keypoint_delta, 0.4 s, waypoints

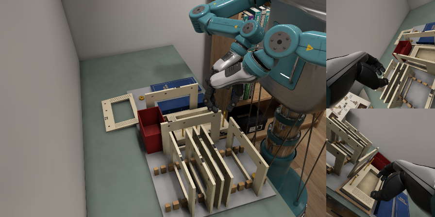R 188 567 797, -4 99 -10, -96 -7 -28, 45, tips 15 17 124, 24 77 125, 6 77 126. L 134 436 526, 0 100 0, 99 0 -16, 19, tips 15 -30 124, 23 -64 125, 6 -64 125. Base. Camera 748, -3 64 77, 100 5 0

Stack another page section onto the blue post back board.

R480463502479499501528503502t500511500i500489500m500489500 L500500500505500499496500501t500500500i500500500m500500500
